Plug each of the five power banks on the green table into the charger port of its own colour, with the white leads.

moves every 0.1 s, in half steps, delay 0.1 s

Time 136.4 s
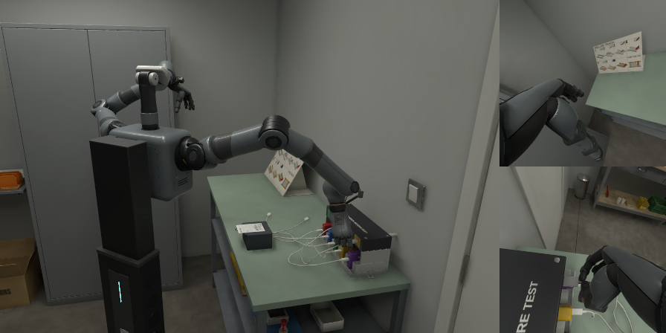C517 R594670556528590532486537408000t514539607i524551609m506545565r487542558e521560539 L416568715500600501453501412096t517513622i529394623m506393625r482393621e328567682

Rt505514492i499485489m500500499r500501499
hold
Rt504508495i499492493m500499502r500500502
Rt503497499i500505498m500499507r500499505
Rt503489501i501513500m500499509r500497507
Rt503487502i501515501m500500507r500498507 L502500500
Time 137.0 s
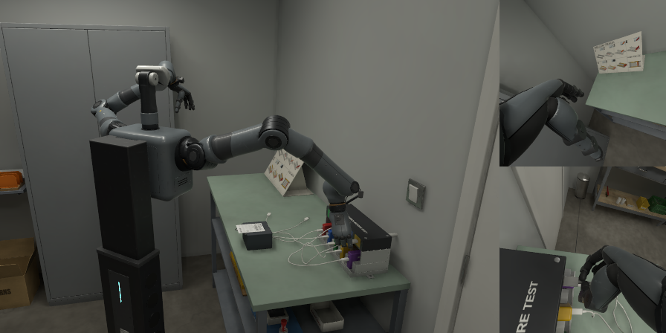C517 R594670556528590532486537408000t515538606i525553608m506544569r487542560e521560539 L416568715500600501453501412096t517513622i529394623m506393625r482393621e328567682

Ri501511501m500500504
Ri501504500r500500503
Rt500499500r500500501
R498498500
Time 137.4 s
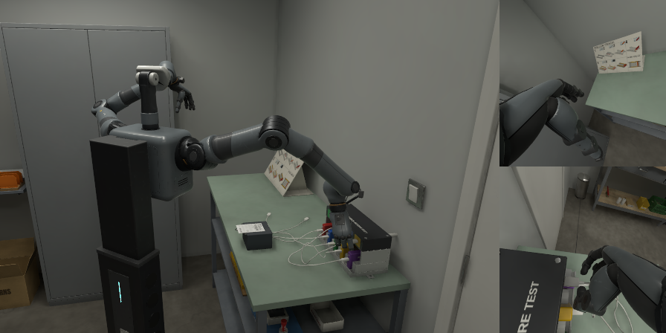C517 R594670556528590532486537408012t517526608i526566609m506543575r487540567e521560538 L417568715500600501453501412096t517513622i529394623m506393625r482393621e328568682

R490488497t500501499
R482474498
R471462509500498500500
R465458526498494500500
